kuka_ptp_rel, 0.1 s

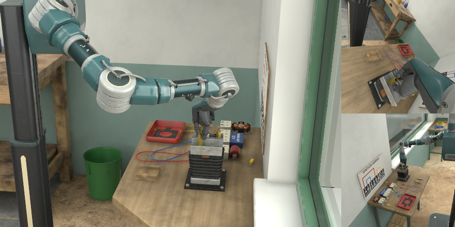R joints 51 40 -55 75 98 -90 -93, 517 -166 184, 1 1 -100, -46 89 0, 9, tips 15 30 124, 15 64 125, 7 43 71, -10 40 65, -21 40 59. Torso joints 877. Base. Camera 474 -1678 829, -3 93 -36, 100 4 0

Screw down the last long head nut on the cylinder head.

PTP_REL {A1 0.39, A2 -0.51, A3 -0.29, A4 -0.63, A5 -0.28, A6 -0.89, A7 -1.05}
GRIP(9.0)
SET_middle({middle_x -1.0, middle_y -0.1, middle_z 1.3})
